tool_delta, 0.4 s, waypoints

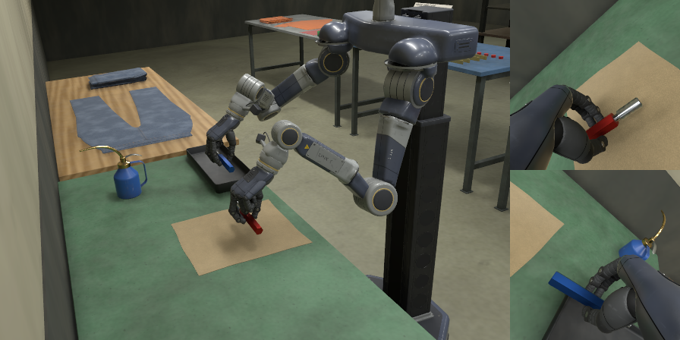R -136 572 1375, 0 100 0, -92 0 -39, 18, tips 15 29 124, 24 62 126, 6 62 125, -10 43 56, -22 42 51. L -59 615 1090, 0 100 0, 92 0 39, 18, tips 15 -29 124, 24 -62 125, 7 -63 125, -10 -43 56, -22 -42 51. Base. Camera 676, -3 41 91, 100 6 0

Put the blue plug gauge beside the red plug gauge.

R518487502501500500485t501511497i499495499m500495498r500500500l500500500 L524492543500500501486t501490498i499504499m500505498r500500500l500500500 B499500500
